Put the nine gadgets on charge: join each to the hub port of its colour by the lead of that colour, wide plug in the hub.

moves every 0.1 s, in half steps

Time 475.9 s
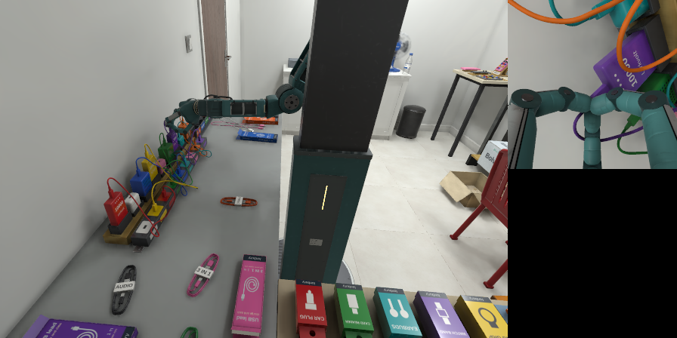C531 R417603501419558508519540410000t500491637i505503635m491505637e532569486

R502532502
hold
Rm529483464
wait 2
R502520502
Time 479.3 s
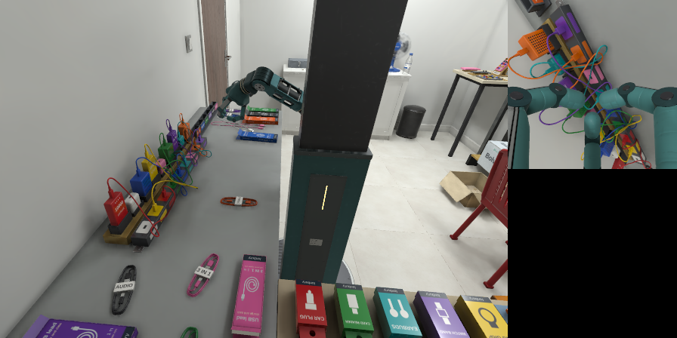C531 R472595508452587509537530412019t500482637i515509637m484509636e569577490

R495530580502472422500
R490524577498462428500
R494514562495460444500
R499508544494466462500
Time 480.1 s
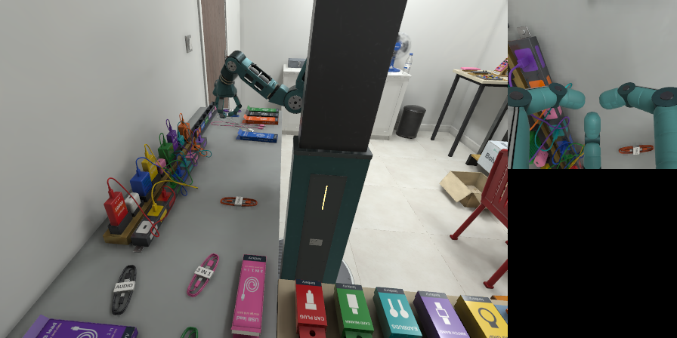C531 R472600524500600499570500429019t500482637i515509637m484509636e542572497

hold
hold
B506500500
B516500500
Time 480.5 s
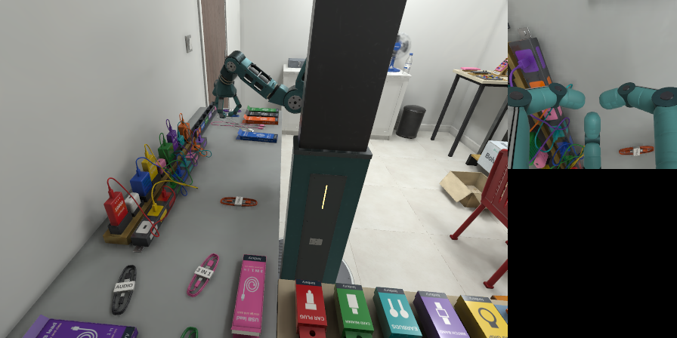C531 R472600525500600500570500429019t500482637i515509637m484509636e542572497

B529500501
R502502508 B540500501
B551500501
B559500501
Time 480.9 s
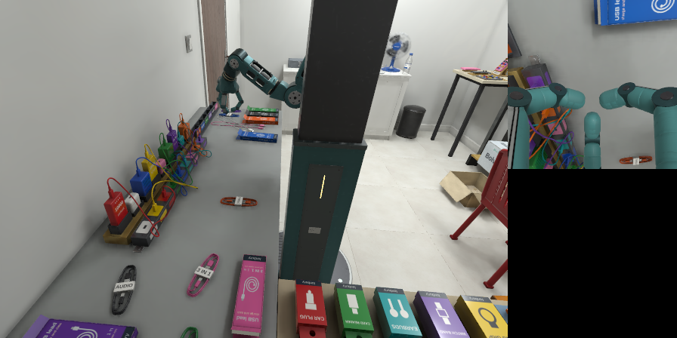C531 R474601542500600500570500429019t500482637i515509637m484509636e544572512

B564500502
B568500502
B569500502
B569500502
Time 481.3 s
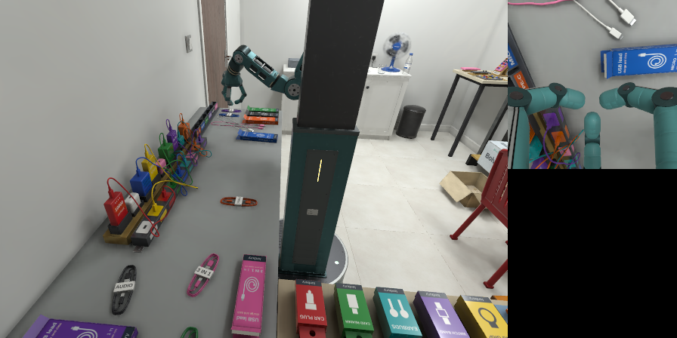C531 R477601569500600500571500429019t500482637i515509637m484509636e547572539

B565500501
B560500501
B553500501
B544500501
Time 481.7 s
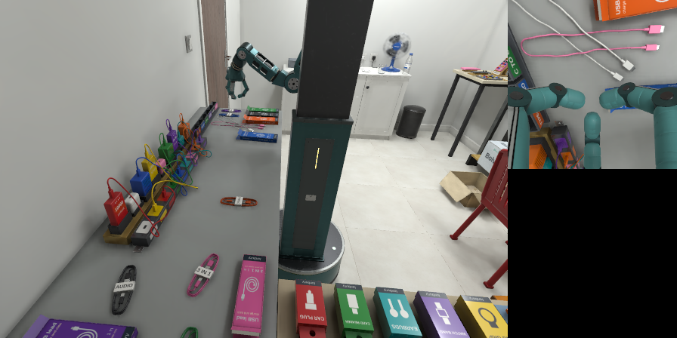C531 R480601594500600500571500430019t500482637i515509637m484509636e550572564

B533500501
B520500500
B509500500
hold
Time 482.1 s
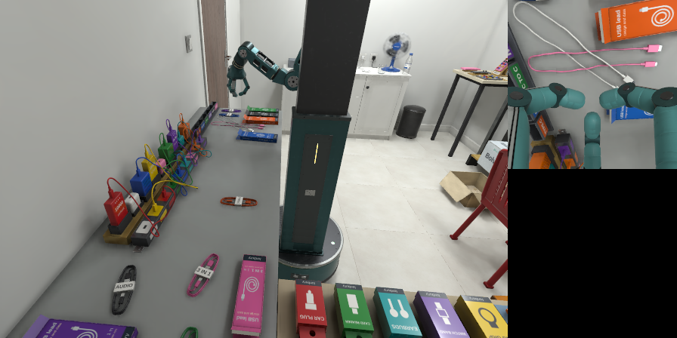C531 R481601601500600500571500430019t500482637i515509637m484509636e551572574

hold
hold
hold
hold
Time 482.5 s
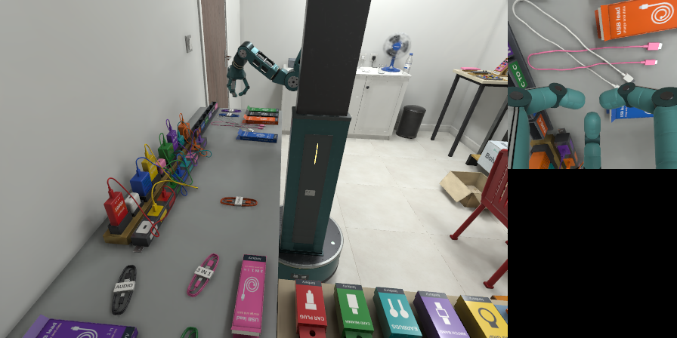C531 R480601600500600500571500430019t500482637i515509637m484509636e551572574

hold
hold
hold
R482514499500500498500
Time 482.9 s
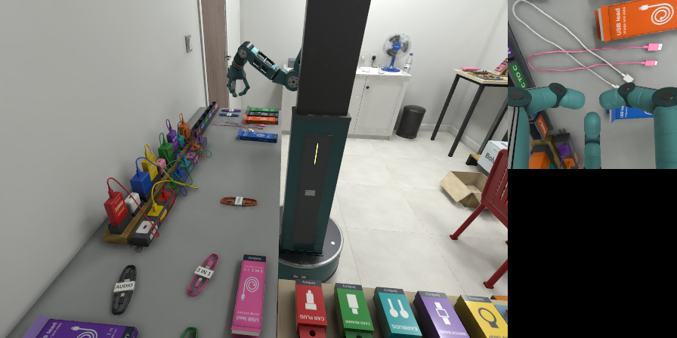C531 R480601600500600500571500430019t500482637i515509637m484509636e551572574

R460532502
R436552504500502496500
R424564504
R420572503
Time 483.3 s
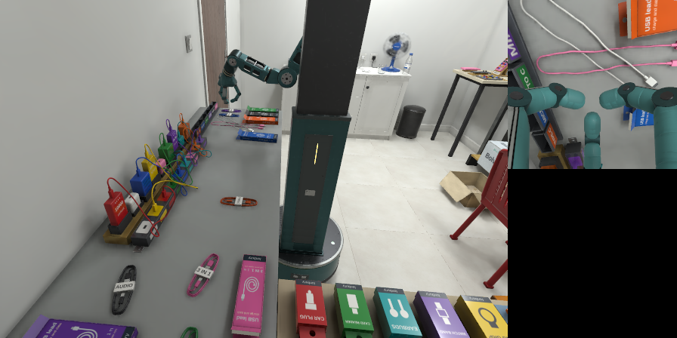C531 R467612601503600500570498429019t500482637i515509637m484509636e543569575

R426578502500500504500
R438588502
R452592503
R472580502502500504500
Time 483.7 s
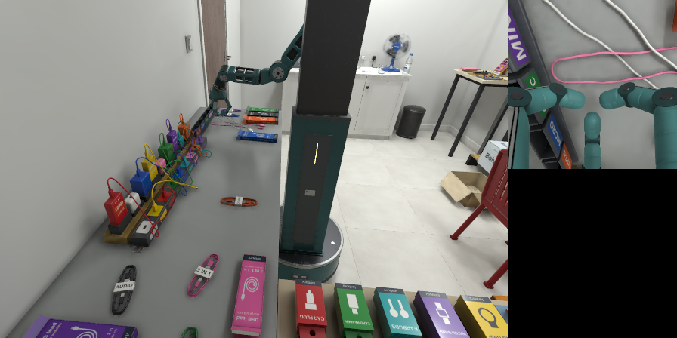C531 R455630601502600500570498429019t500482637i515509637m484509636e532564576

R488562501
R498534500500500504500
R502512500
hold
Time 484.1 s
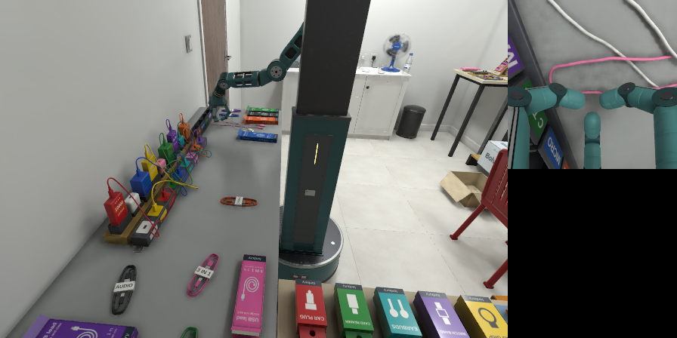C531 R455636601500600500570500429019t500482637i515509637m484509636e530562577

hold
R498508502
R498518502
R498522502
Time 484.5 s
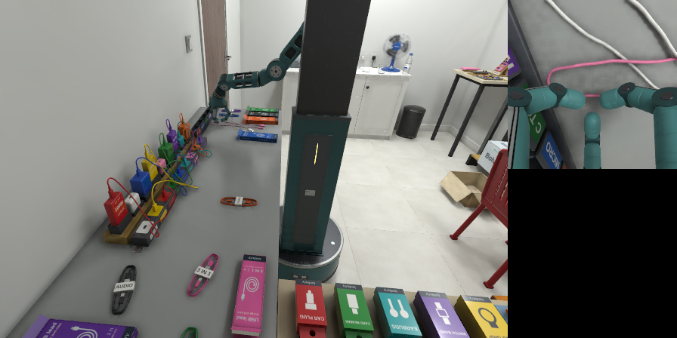C531 R455638601500600500570500429019t500482637i515509637m484509636e529562577

R500522502
R500522502
R500522502
R500516502
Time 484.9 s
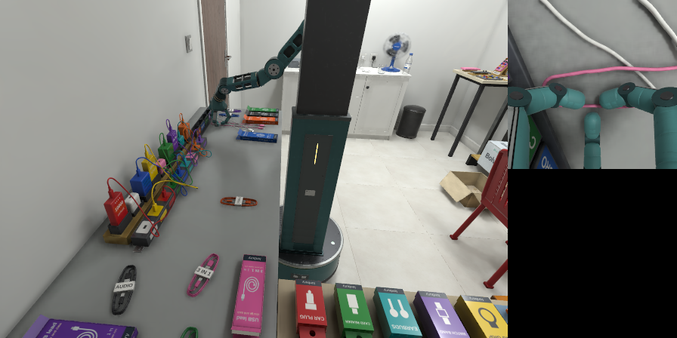C531 R455643602500600500570500429019t500482637i515509637m484509636e527560577

R500510500t500503500i497498500m502499500
Rt500505500i495497500m504498500
Rt500505500
Rt500504500i496498500m504498500
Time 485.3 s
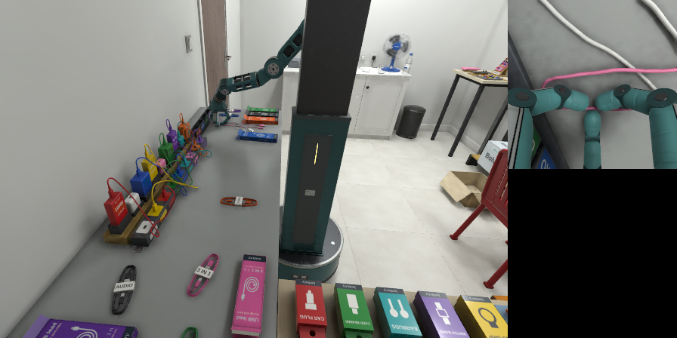C531 R454643602500600500570500429010t500487636i511506636m488507636e526559578

Rt500504500i496498500m504498500
Rt500504500i496498500m504498500
Rt500504500i496498500m504498500
Rt500504500i496498500m504498500
Rt500505500i496497500m504497500
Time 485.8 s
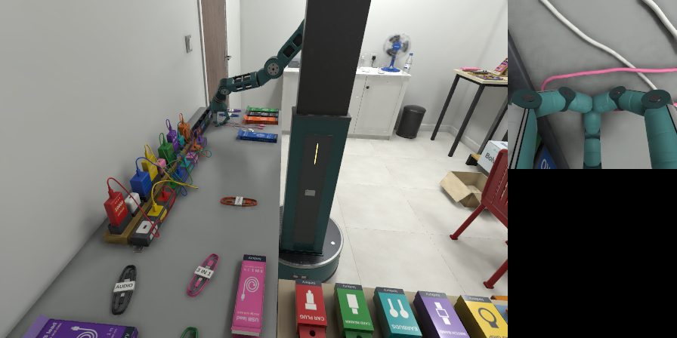C531 R454643602500600500570500429002t500491637i507504637m491505637e526559578

R502504500t500505500i495497500m505497500
Rt500501499i498499499m502499499
Rt500505496i493496495m506496495
Rt500508493i489494491m511494491
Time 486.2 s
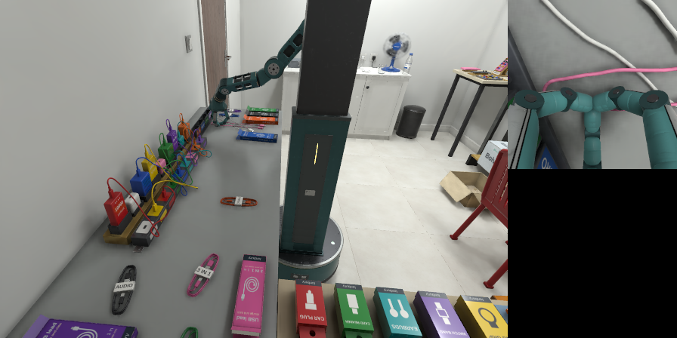C531 R454643602499600500570500429001t500492638i507504638m491505638e526560578

Rt500510493i487492490m513492490
Rt500510493
hold
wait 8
R502490498
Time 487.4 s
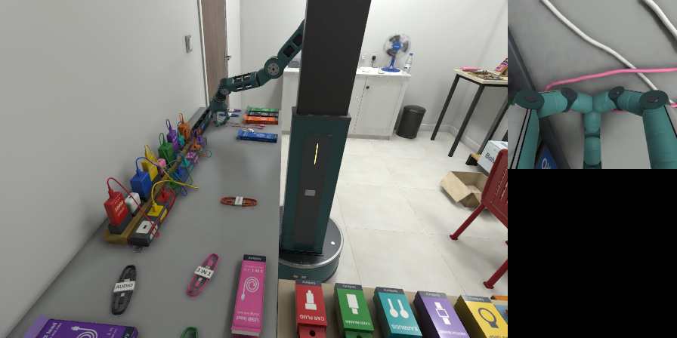C531 R454643602500600500570500429000t500493638i507504638m492505638e526560578

R502478496
R498468496
R500466498
R498448498
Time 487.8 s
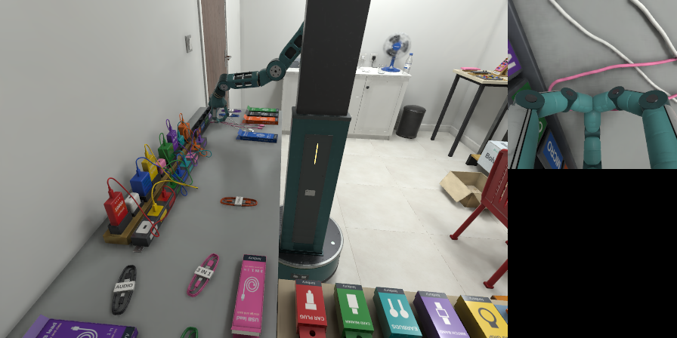C531 R454638601500600500570500429000t500493638i507504638m492505638e529562577

R498432498
R496422498
R494420500
R494420500
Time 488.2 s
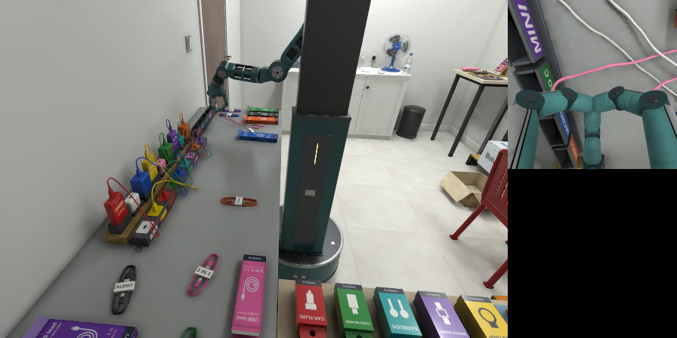C531 R453621601499600500570500429000t500493638i507504638m492505638e531563576

R494418500
R494420500
R492420500
R494420498
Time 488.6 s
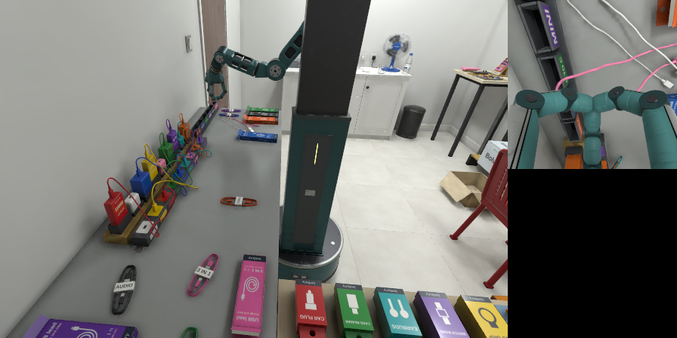C531 R452606601499600500570500429000t500493638i507504638m492505638e529561577

R496420498
R500420496
R502420494
R504420494
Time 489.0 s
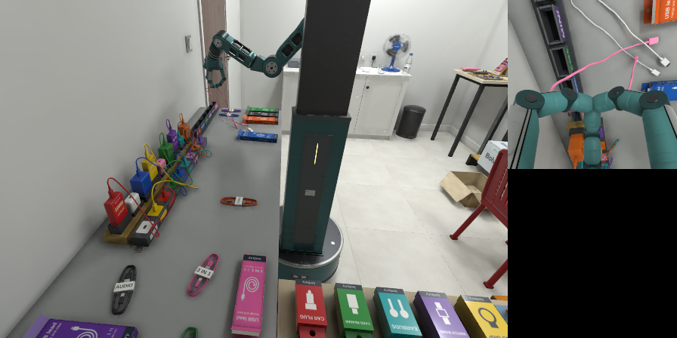C531 R452587600499600500570500429000t500493638i507504638m492505638e524558577

R506420494500502498500
R506420494
R504422492
R504432494
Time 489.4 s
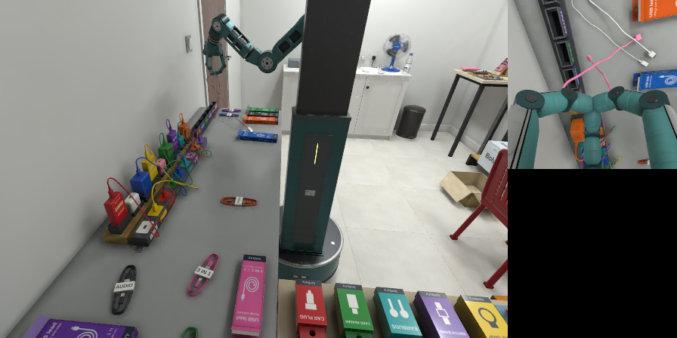C531 R453571599500600500570500428000t500493638i507504638m492505638e519553577

R504444496
R504458498
R502468498
R502482498
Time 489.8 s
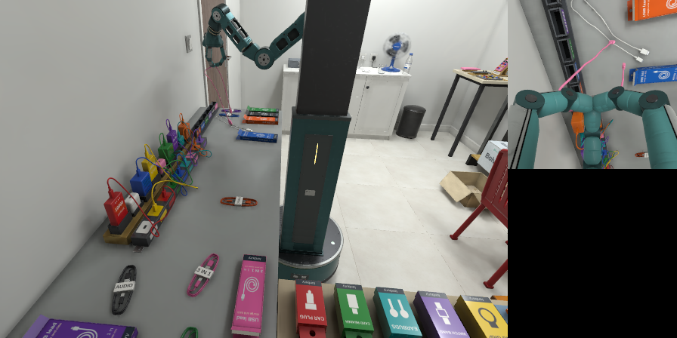C531 R454563598500600500570500428000t500493638i507504638m492505638e515549577

hold
R500500500
hold
hold
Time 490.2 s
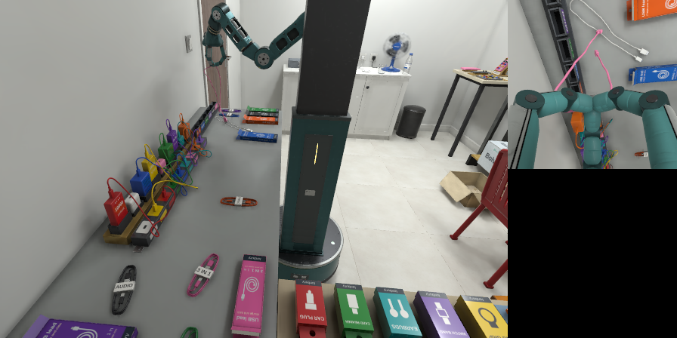C531 R454563598500600500570500428000t500493638i507504638m492505638e515549577

hold
hold
hold
hold
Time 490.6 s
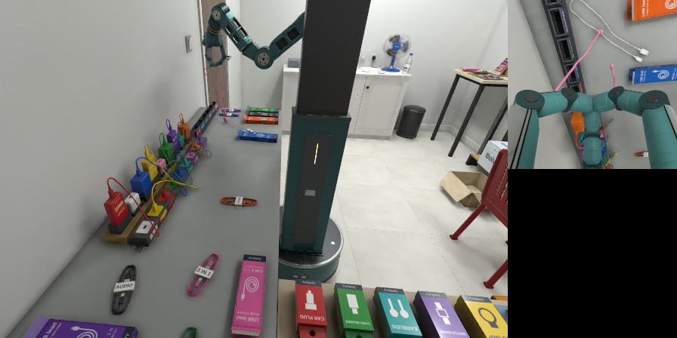C531 R454563598500600500570500428000t500493638i507504638m492505638e515549577

hold
hold
hold
hold
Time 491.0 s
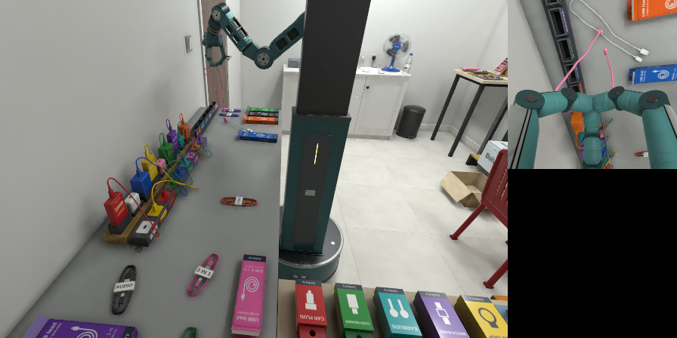C531 R454563598500600500570500428000t500493638i507504638m492505638e515549577

hold
hold
hold
hold
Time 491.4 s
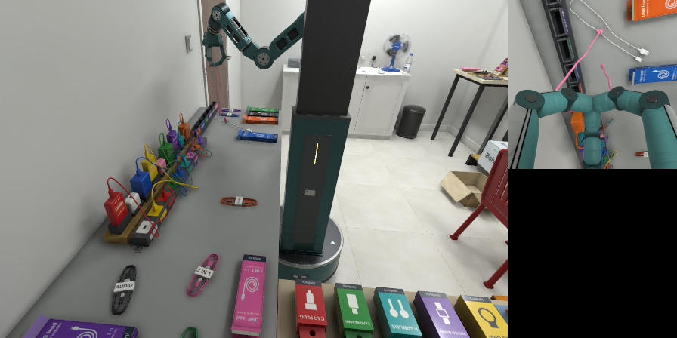C531 R454563598500600500570500428000t500493638i507504638m492505638e515549577

hold
hold
hold
hold
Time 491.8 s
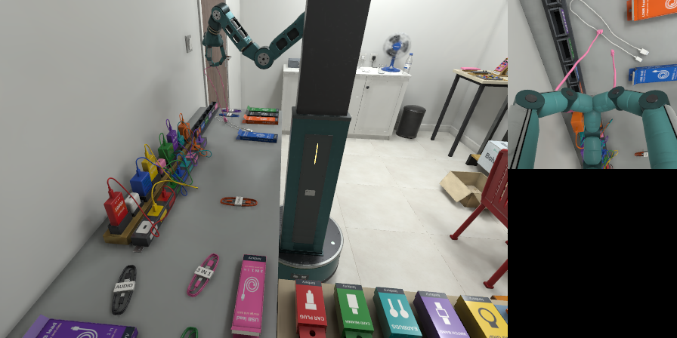C531 R454563598500600500570500428000t500493638i507504638m492505638e515549577

hold
hold
hold
hold
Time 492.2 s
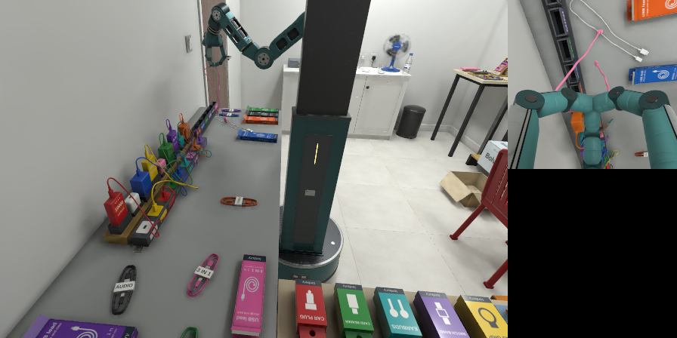C531 R454563598500600500570500428000t500493638i507504638m492505638e515549577

hold
hold
hold
hold
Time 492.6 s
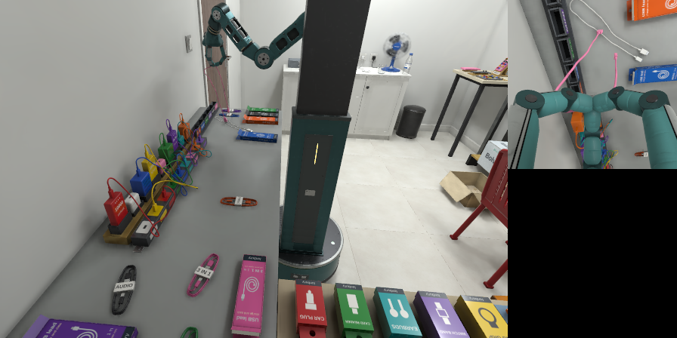C531 R454563598500600500570500428000t500493638i507504638m492505638e515549577

hold
hold
hold
hold
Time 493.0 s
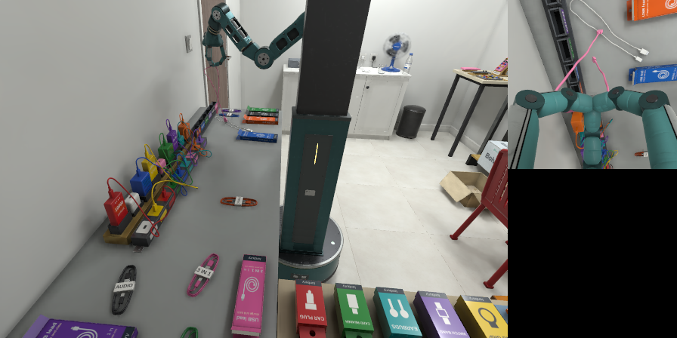C531 R454563598500600500570500428000t500493638i507504638m492505638e515549577

hold
hold
hold
hold
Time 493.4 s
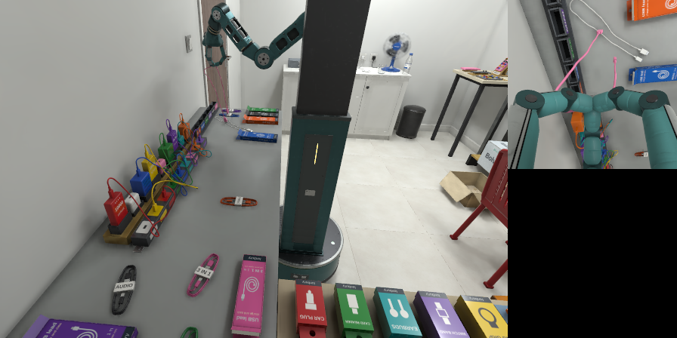C531 R454563598500600500570500428000t500493638i507504638m492505638e515549577

hold
hold
hold
hold
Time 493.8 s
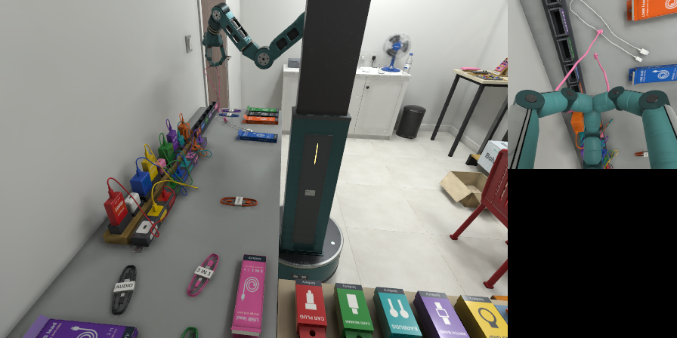C531 R454563598500600500570500428000t500493638i507504638m492505638e515549577

hold
hold
hold
hold
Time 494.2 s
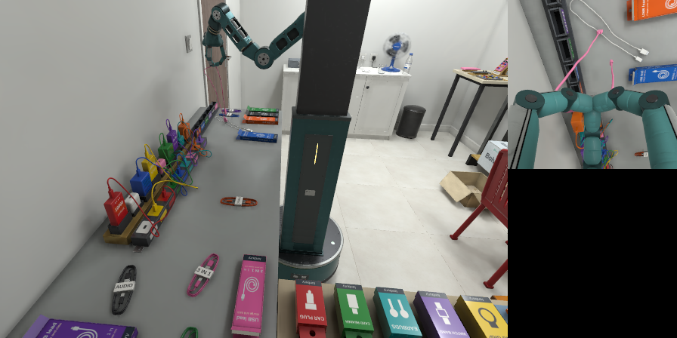C531 R454563598500600500570500428000t500493638i507504638m492505638e515549577

hold
hold
hold
hold
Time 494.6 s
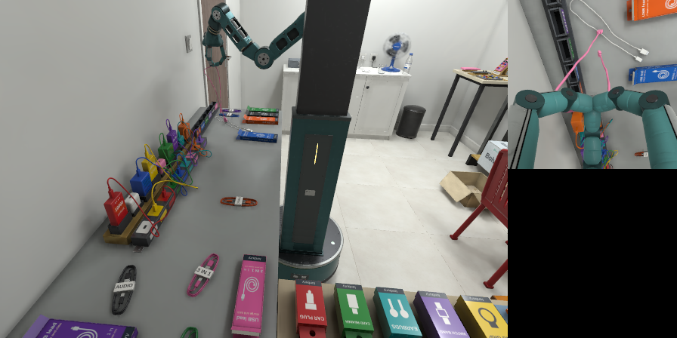C531 R454563598500600500570500428000t500493638i507504638m492505638e515549577

hold
hold
hold
hold
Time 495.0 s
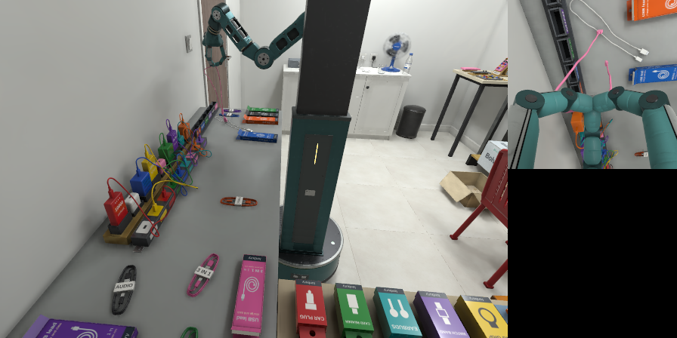C531 R454563598500600500570500428000t500493638i507504638m492505638e515549577

hold
hold
hold
hold
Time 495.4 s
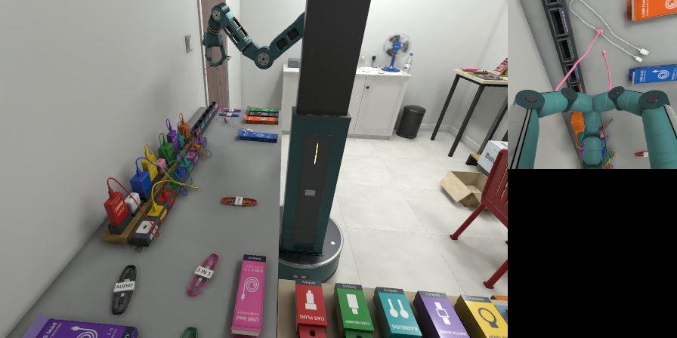C531 R454563598500600500570500428000t500493638i507504638m492505638e515549577

hold
hold
hold
hold
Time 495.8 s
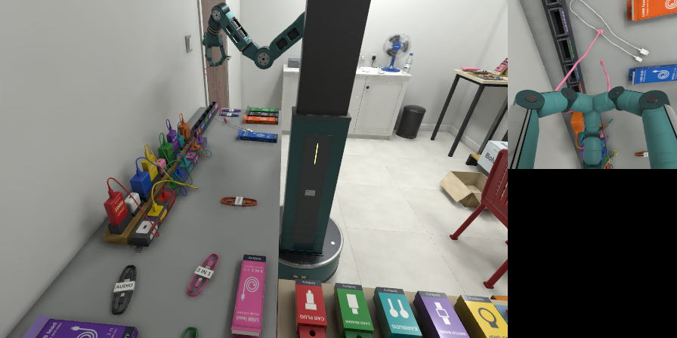C531 R454563598500600500570500428000t500493638i507504638m492505638e515549577

hold
hold
hold
hold
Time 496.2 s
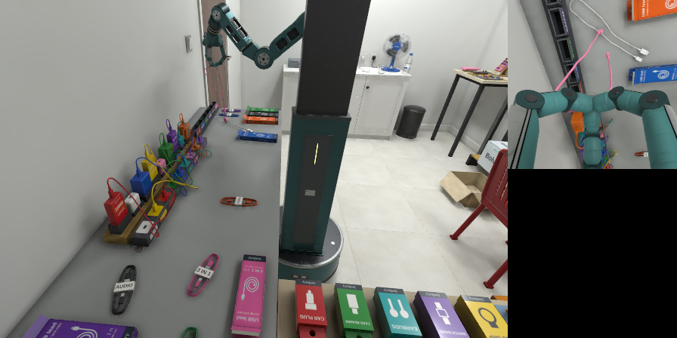C531 R454563598500600500570500428000t500493638i507504638m492505638e515549577

hold
hold
hold
hold
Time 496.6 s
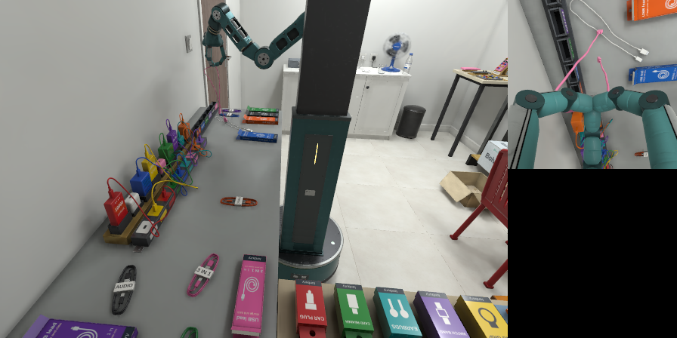C531 R454563598500600500570500428000t500493638i507504638m492505638e515549577

hold
hold
hold
hold
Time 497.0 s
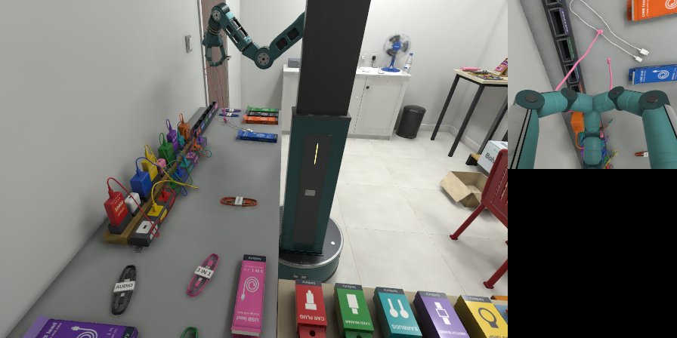C531 R454563598500600500570500428000t500493638i507504638m492505638e515549577

hold
hold
R504488504502500508500
R507476510503500514500
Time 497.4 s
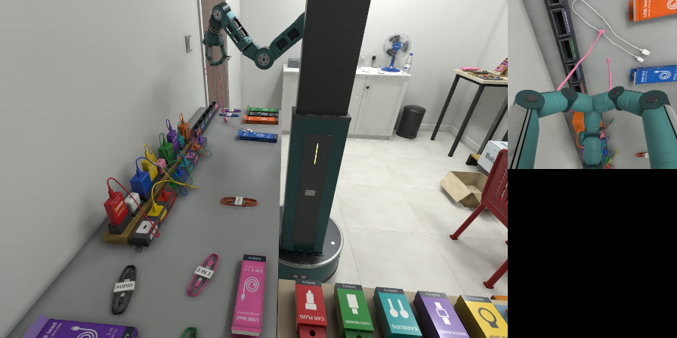C531 R454561599497600501570503428000t500493638i507504638m492505638e515549577

R511470519505502516500
R513470525505504516500
R520470539505506516500
R527472551503508512500
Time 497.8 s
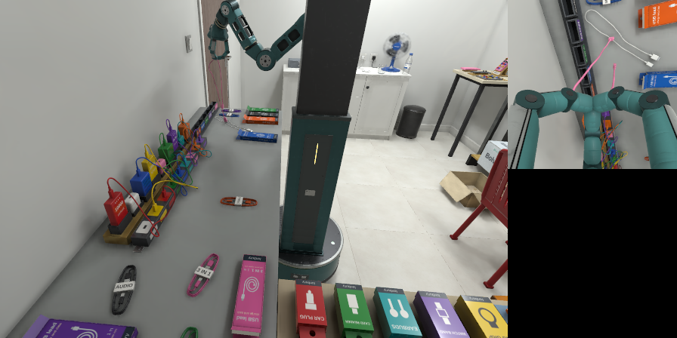C531 R457555605486599505567513427000t500493638i507504638m492505638e517551580

R534480564502510508500
R538488570502512504500
R538492572500514502500
R538492570500514500500
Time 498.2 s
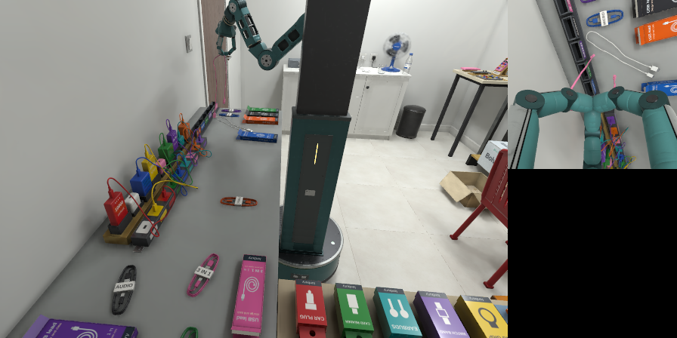C531 R464553619483598506559515421000t500493638i507504638m492505638e520552587

R538494570500514500500
R538494570500514498500
R534494562500512498500
R527494551502510500500
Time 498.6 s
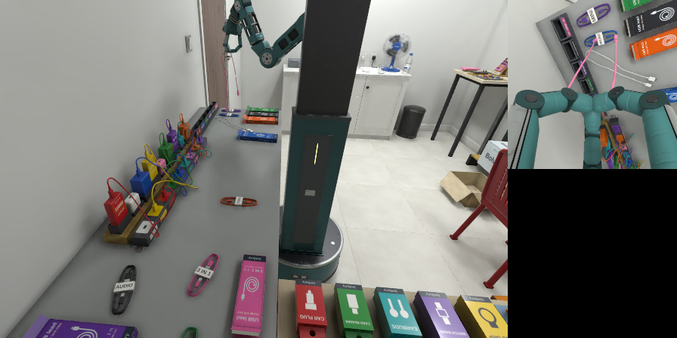C531 R472551633485599508552515416000t500493638i507504638m492505638e523551595

R520496537502508500500
R515498525500508500500
R509498514
hold
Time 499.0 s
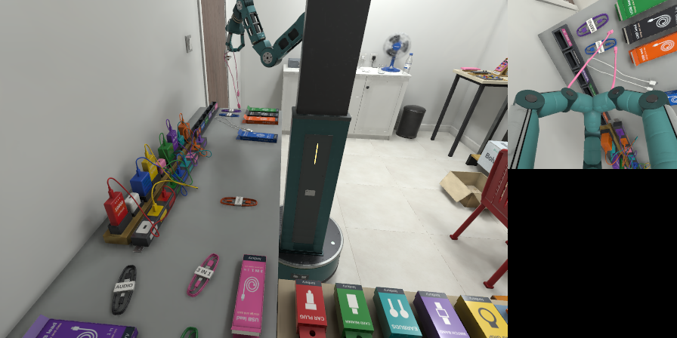C531 R474551637485598508548515414000t500493638i507504638m492505638e524551598

hold
hold
hold
hold
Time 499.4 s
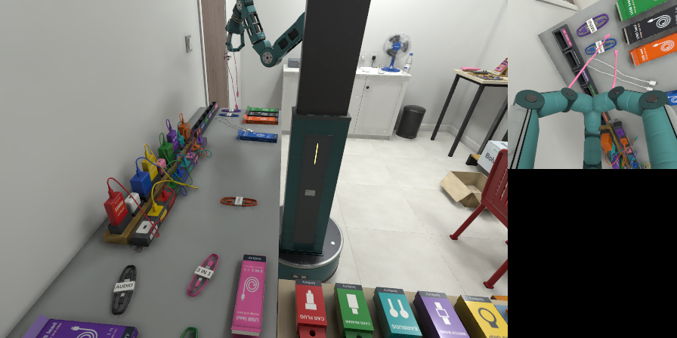C531 R474551637485598509549515414000t500493638i507504638m492505638e524551598

hold
hold
B499500500
B494500500
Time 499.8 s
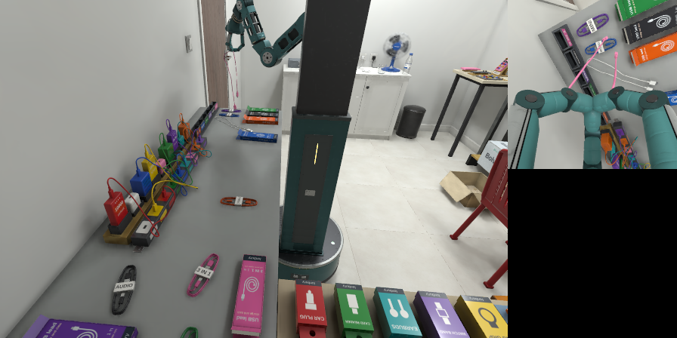C531 R474551637485598509549515414000t500493638i507504638m492505638e524551598

B485500500
B474500500
B464500500
B455500500
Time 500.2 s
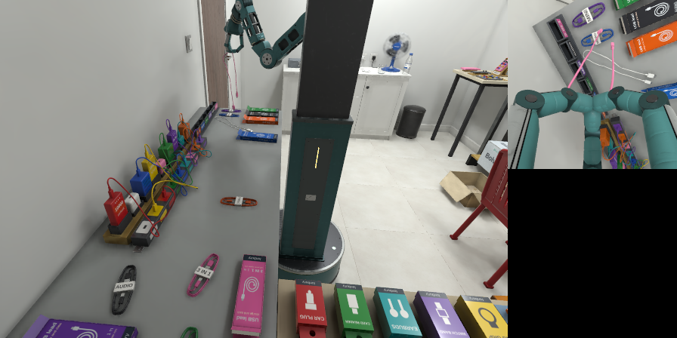C531 R473551627485598508549515414000t500493638i507504638m492505638e523551589

B447500500
B440500499
B434500499
B430500499
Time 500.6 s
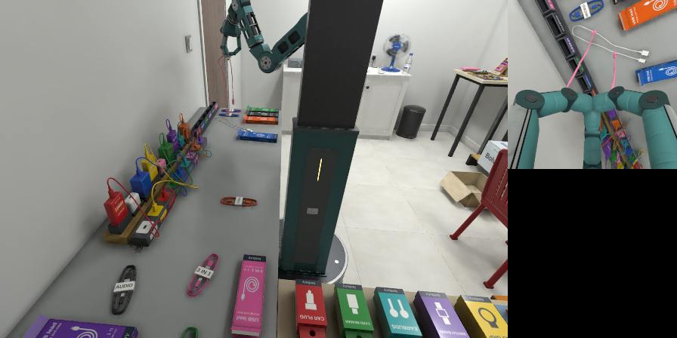C531 R470551601485598508548515414000t500493638i507504638m492505638e520551565

B429500500
B428500500
B429500500
B431500500
